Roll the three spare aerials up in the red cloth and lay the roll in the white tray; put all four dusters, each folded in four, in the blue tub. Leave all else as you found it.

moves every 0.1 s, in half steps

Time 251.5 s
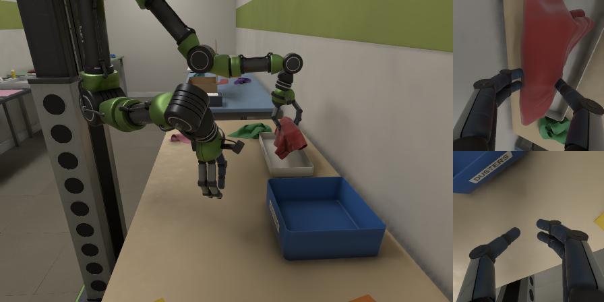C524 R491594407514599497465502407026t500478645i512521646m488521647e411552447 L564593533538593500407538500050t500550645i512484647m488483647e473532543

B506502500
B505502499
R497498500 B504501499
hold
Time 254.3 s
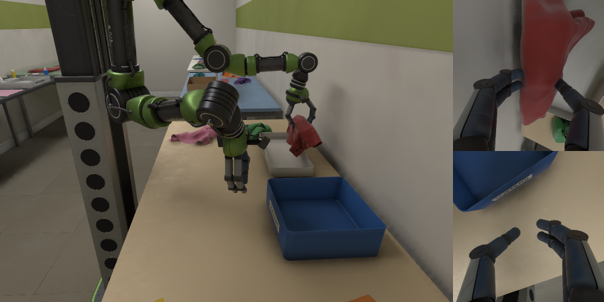C524 R505594413514599497464502407026t500478645i512521646m488521647e427552454 L579593538538593500407538500050t500550645i512484647m488483647e488532549

hold
hold
hold
hold
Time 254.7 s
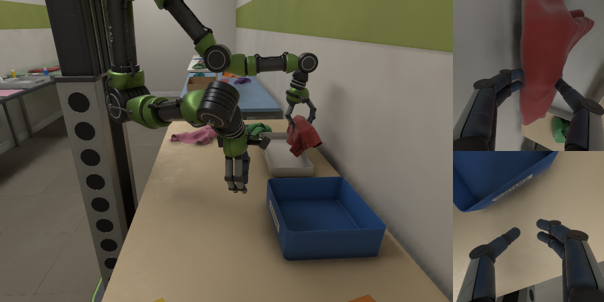C524 R505594413514599497464502407026t500478645i512521646m488521647e427552453 L579593538538593500407538500050t500550645i512484647m488483647e488532549

hold
hold
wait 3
L499502502
L499506502500500503500
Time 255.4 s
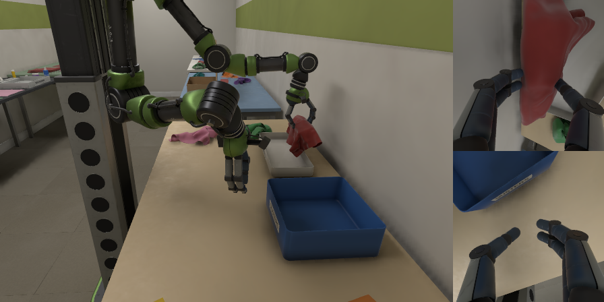C524 R505594413514599497464502407026t500478645i512521646m488521647e427552453 L579594538538593500407538500050t500550645i512484647m488483647e488532549

L499512502
L500516500499500504500
L500522500500500507500
L500528500498500509500
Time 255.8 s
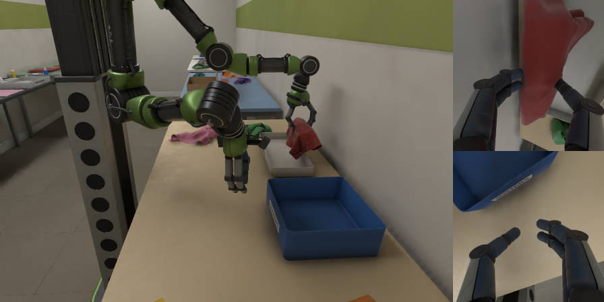C524 R505594413514599497464502407026t500478645i512521646m488521647e427552453 L579597538535594500406535500050t500550645i512484647m488483647e490530549

L496532499498500509500
L490532500500500507500
L482530501501500506500
L473526500501500506500
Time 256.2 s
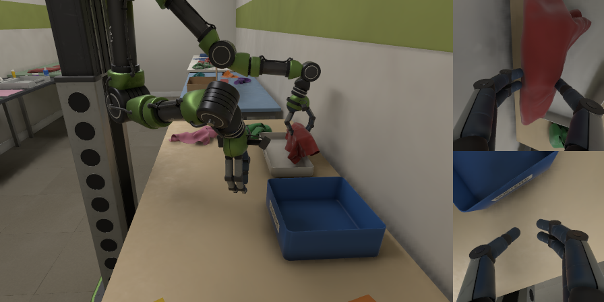C524 R506594413514599497464502407026t500478645i512521646m488521647e427552453 L578602538531595500405531500050t500550645i512484647m488483647e493528549

L467524500
L466522499499500504500
L466522499499500504500
L466522499499500504500
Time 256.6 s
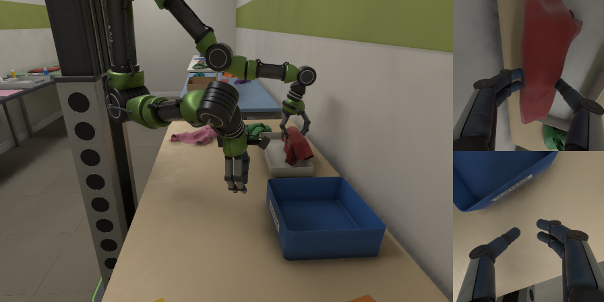C524 R505594413514599497464502407026t500478645i512521646m488521647e427552453 L572606538528596500404528500050t500550645i512484647m488483647e490531549

L466526499499500504500
L468526499499500504500
L468526499501500506500
L468526499501500506500
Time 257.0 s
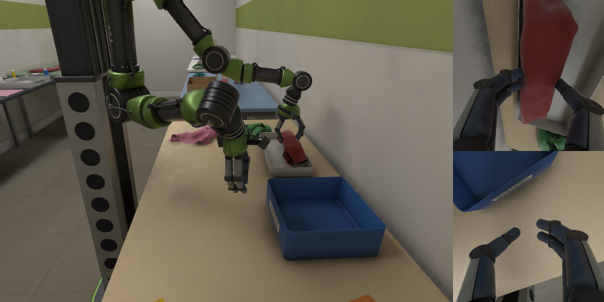C524 R505594413514599497464502407026t500478645i512521646m488521647e427552453 L567611538525597500403525500050t500550645i512484647m488483647e487533549

L470526500501500506500
L470528500
L470528500499500504500
L470530500499500504500
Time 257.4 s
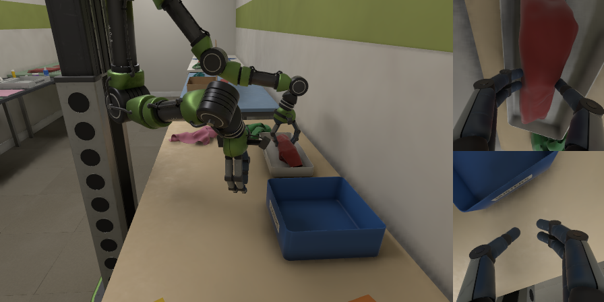C524 R505594413514599497464502407026t500478645i512521646m488521647e427552453 L562616537523597500403523500050t500550645i512484647m488483647e484535549

L476526499499500504500
L478524499501500506500
L480520500
L483518500
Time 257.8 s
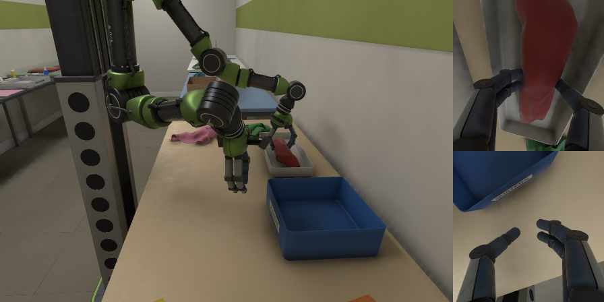C524 R505594413514599497464502407026t500478645i512521646m488521647e427552453 L559620537520598500402520500050t500550645i512484647m488483647e484535549

L487514500499500502500
L490508500499500502500
L493504502
hold
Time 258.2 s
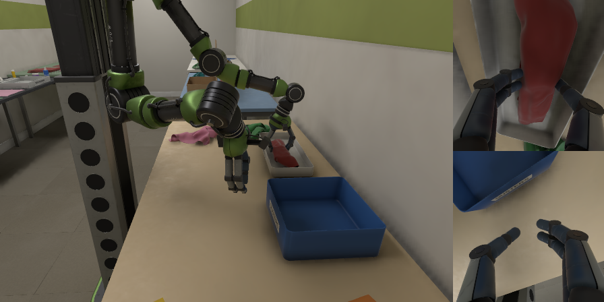C524 R505594413514599497464502407026t500478645i512521646m488521647e427552453 L558622537519598500402519500050t500550645i512484647m488483647e483535549

hold
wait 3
L497500500
L498500499500500503500
L498502499
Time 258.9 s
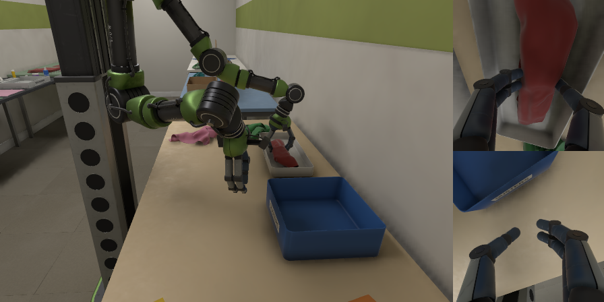C524 R505594413514599497464502407026t500478645i512521646m488521647e427552453 L558622537519598500402519500050t500550645i512484647m488483647e484535549

L500502500
L499504502500500503500
L499504502
L499504502499500504500
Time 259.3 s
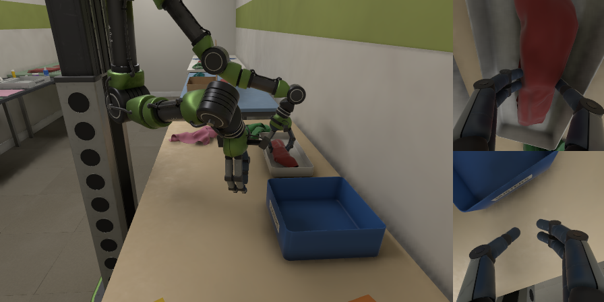C524 R505594413514599497464502407026t500478645i512521646m488521647e427552453 L558623537517599500401517500050t500550645i512484647m488483647e486534549

L497504500
L500504500499500504500
L499506502
L499506502500500503500
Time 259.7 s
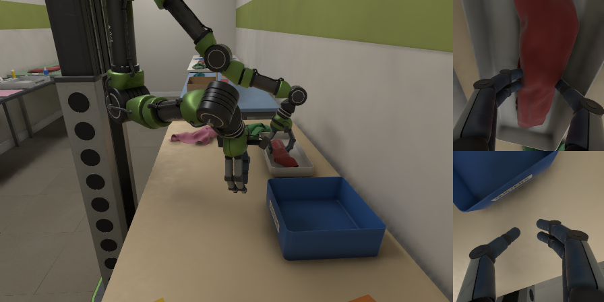C524 R505594413514599497464502407026t500478645i512521646m488521647e427552453 L558624537515599500401515500050t500550645i512483647m488483647e489531548

L497504500500500503500
L497504500500500503500
L497504500500500503500
L497498500500500500500
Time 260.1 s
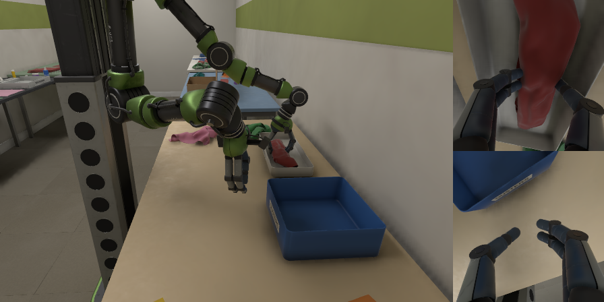C524 R505594413514599497464502407026t500478645i512521646m488521647e427552453 L558625537513599500401513500050t500550645i512483647m488483647e491529548

L497496500500500500500t500490500m500508497
L497496500
hold
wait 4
Li500506498m500506498
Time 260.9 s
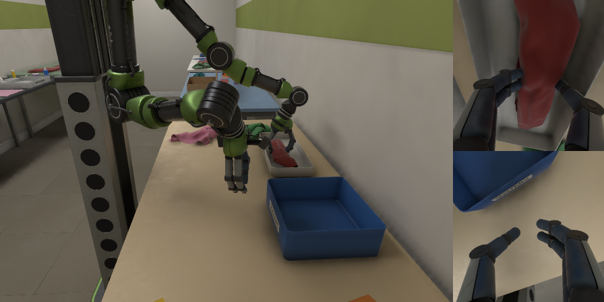C524 R505594413514599497464502407026t500478645i512521646m488521647e427552453 L558625537513599500401513500050t500550645i512483647m488483647e491529548

Lt500494500i500493500m500493500
Lt500499500i500478501m500478501
Lt500502500i500472500m500470500
Li500472499m500473499
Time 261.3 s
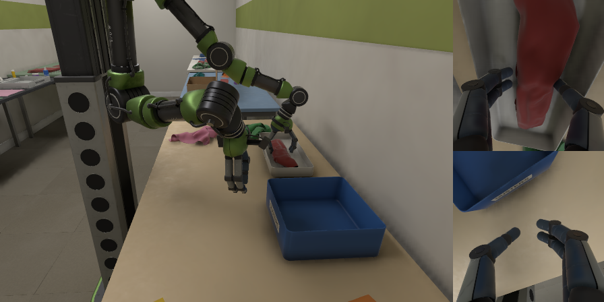C524 R505594413514599497464502407026t500478645i512521646m488521647e427552453 L558625537513599500401513500071t500549645i512462648m488461648e491529548

Li500483498
Li500491499m500493499
hold
Li500499500
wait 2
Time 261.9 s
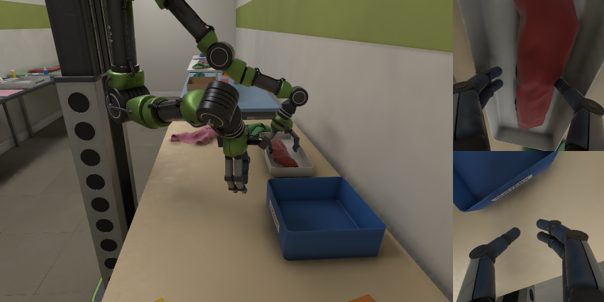C524 R505594413514599497464502407026t500478645i512521646m488521647e427552453 L558625537513599500401513500085t500551645i512450647m488450647e491529548

L497488500
L494476501499500494500
L493464500500500487500
L490456500500500480500
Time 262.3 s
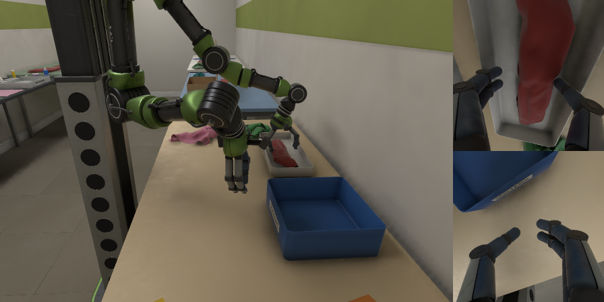C524 R506594413514599497464502407026t500478645i512521646m488521647e427552453 L558621537517599500401517500085t500551645i512450647m488450647e486533549

L489448502500498473500
L488440503500496467500
L487432510495488466500
L487428518490478470500
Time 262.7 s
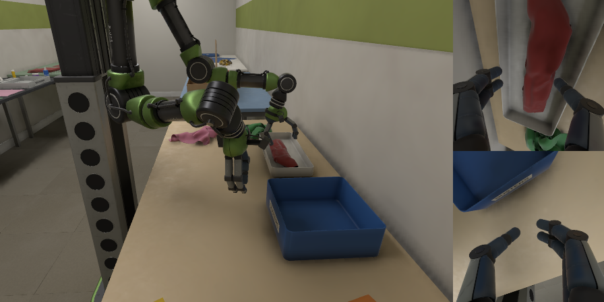C524 R505594413514599497464502407026t500478645i512521646m488521647e427552453 L557611538534594500406534496085t500551645i512450647m488450647e471543551

L488426526486470475500
L488430529486466479500
L490444530485462486500
L490460530486460495500
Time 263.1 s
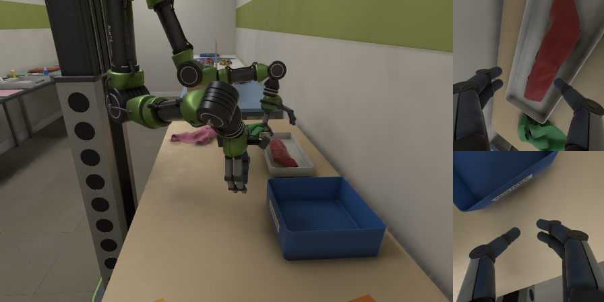C524 R505594413514599497464502407026t500478645i512521646m488521647e427552453 L555600542544590500413542475085t500551645i512450647m488450647e461547554

L491474528487458500500
L491484528486458505500
L491490528485458506500
L491490528485458506500
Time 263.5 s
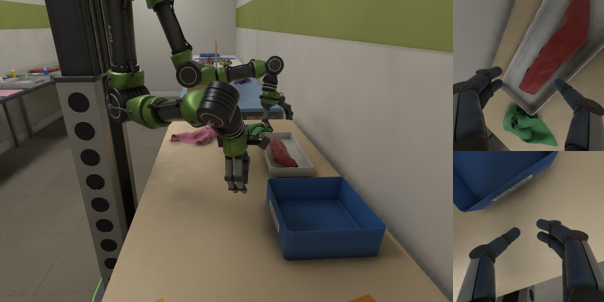C524 R505594413514599497464502407026t500478645i512521646m488521647e427552453 L554598547541591503421538452085t500551645i512450647m488450647e459548556

L491490528487458508500
L491490528487456508500
L491490528487458508500
L491490528485458506500
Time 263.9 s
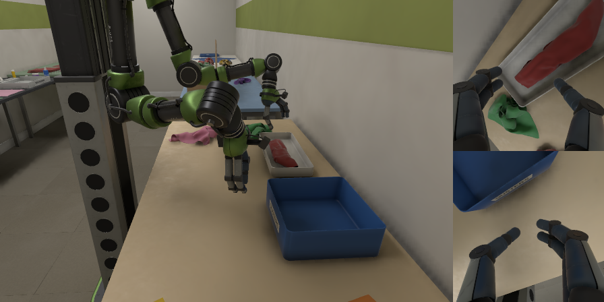C524 R505594413514599497464502407026t500478645i512521646m488521647e427552453 L553596552536593506434530431085t500551645i512450647m488450647e458548558

L491490528485458506500
L491490528484456508500
L491492528486458509500
L491492528486458509500
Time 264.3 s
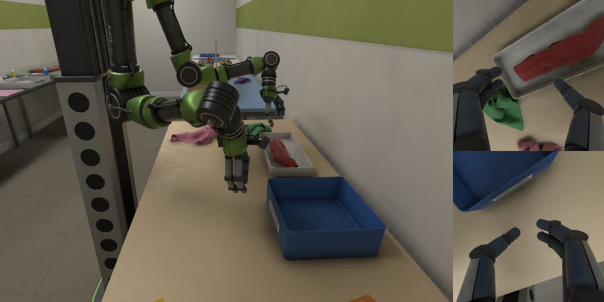C524 R505594413514599497464502407026t500478645i512521646m488521647e427552453 L551595556530595506451521415085t500551645i512450647m488450647e458548559

L491492528487458508500
L493490530487458508500
L491490528487458508500
L490490530485458506500
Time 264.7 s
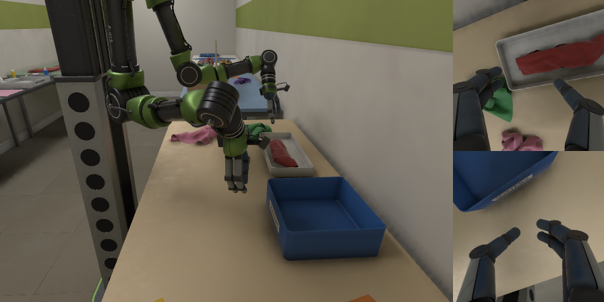C524 R505594413514599497464502407026t500478645i512521646m488521647e427552453 L550594561524597505473512405085t500551645i512450647m488450647e457548561

L491492528488456506500
L491494528488456506500
L491498526490456507500
L491500526492456507500
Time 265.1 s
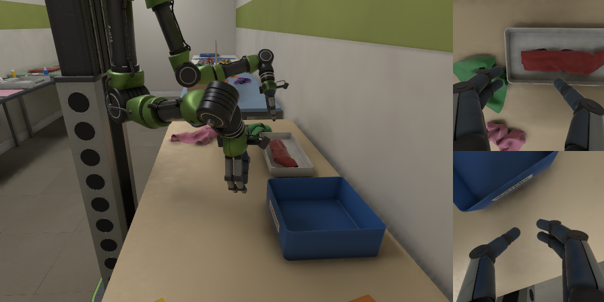C524 R505594413514599497464502407026t500478645i512521646m488521647e427552453 L549593566519598504497505400085t500551645i512450647m488450647e455549562

L492502524494456505500
L492502524494456505500
L490504523494456505500
L490504523495456506500
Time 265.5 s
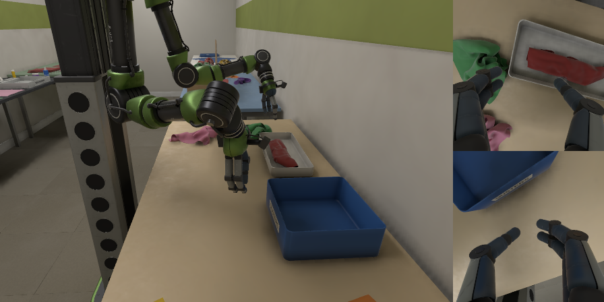C524 R505594413514599497464502407026t500478645i512521646m488521647e427552453 L548594570515599505522501402085t500551645i512450647m488450647e453549563

L490504523495456506500
L492504524495456506500
L492504524494454505500
L492504524494454505500
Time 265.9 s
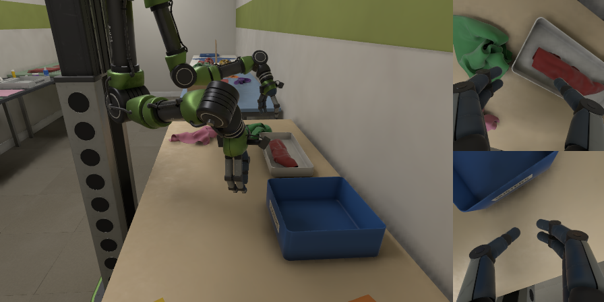C524 R505594413514599497464502407026t500478645i512521646m488521647e427552453 L547595573510599505546499411085t500551645i512450647m488450647e451550563

L492504524494456505500
L490504523495456506500
L490504523495456506500
L490504523495456506500
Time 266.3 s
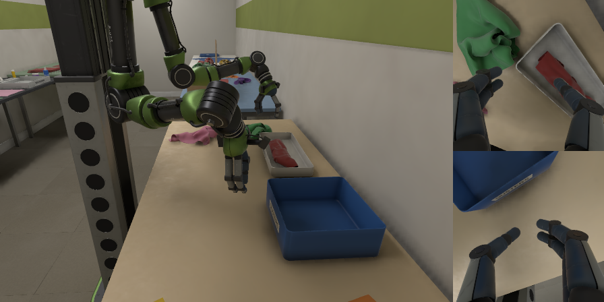C524 R505594413514599497464502407026t500478645i512521646m488521647e427552453 L545596577505600503567499426085t500551645i512450647m488450647e449550563

L492502521495458506500
L492502521495462506500
L494502518496468505500
L494502515498474503500
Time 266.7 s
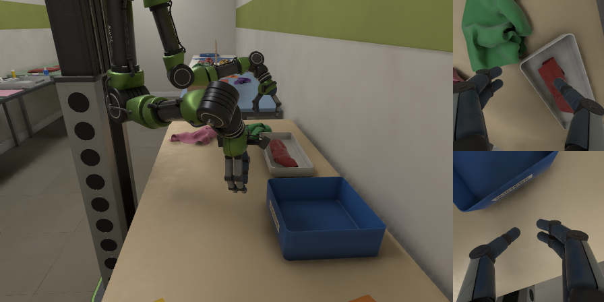C524 R505594413514599497464502407026t500478645i512521646m488521647e427552453 L544596581501600501581500442085t500551645i512450647m488450647e448551563

L494502511499480502500
L496500509499486502500
hold
hold
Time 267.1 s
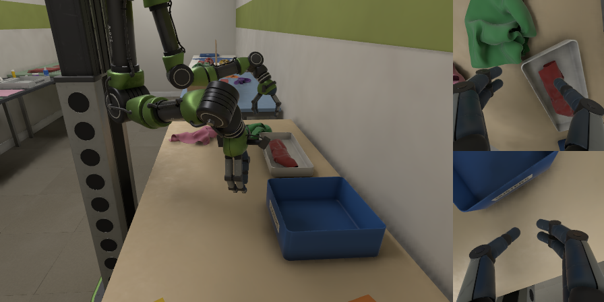C524 R505594413514599497464502407026t500478645i512521646m488521647e427552453 L544597582500600500585500448085t500551645i512450647m488450647e447551563

L497500500500498500500
hold
hold
L498498499
B497501500
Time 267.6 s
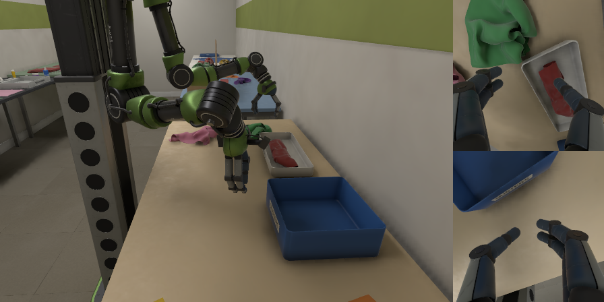C524 R505594413514599497464502407026t500478645i512521646m488521647e427552453 L544597582500600500586500449085t500551645i512450647m488450647e447551563

B487506500
B473512500
B461518500
B452521500
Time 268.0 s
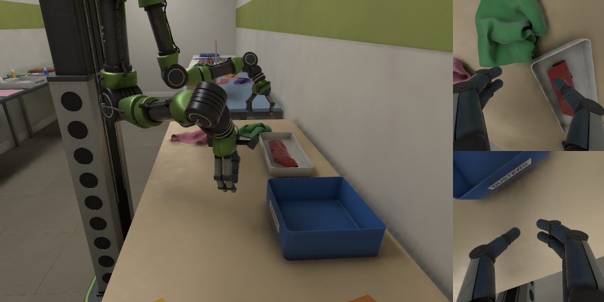C524 R496595416513599497464502407026t500478645i512521646m488521647e416552458 L534597585500600501586501449085t500551645i512450647m488450647e436551567

B447523500
B448523500
B454521500
B463517500
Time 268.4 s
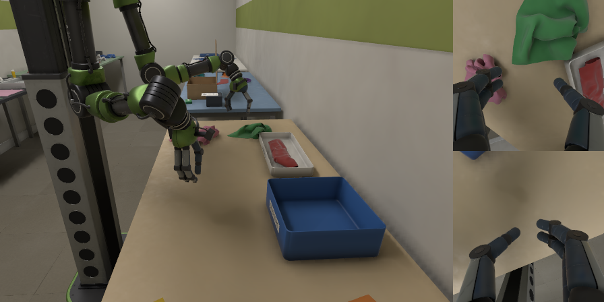C524 R471594426514599497464502407026t500478645i512521646m488521647e394552466 L510596595501600500586499449085t500551645i512450647m488450647e414551576

B475511500
B489505500
hold
hold
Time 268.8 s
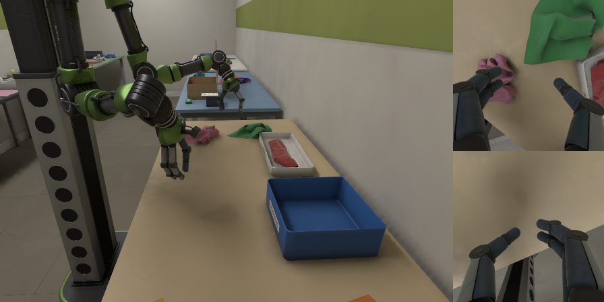C524 R465594429514599497464502407026t500478645i512521646m488521647e387552469 L503596598501600500586500449085t500551645i512450647m488450647e408551579

hold
hold
hold
R493496502 L493500502t500497500i500503500m500502500 B500500500
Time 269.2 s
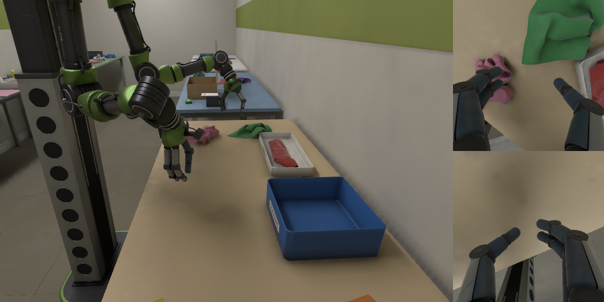C524 R466594428514599497464502407026t500478645i512521646m488521647e387552469 L504597597500600500586500449085t500551645i512450647m488450647e408551579

L500508500t500489500i500511500m500511500
L504516498t500488500i500512500m500512500
L504522498t500488500i500512500m500512500
L503528500t500488500i500512500m500512500
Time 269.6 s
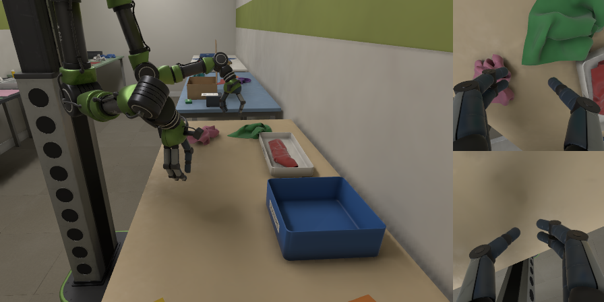C524 R466594428514599497464502407026t500478645i512521646m488521647e387552469 L505599597500600500586500449062t500540645i512461647m488461647e408551579

L502534501t500488500i500512500m500512500
L502540501t500488500i500512500m500512500
L503542500t500489500i500512500m500512500
L503544500t500493498i500505499m500506499
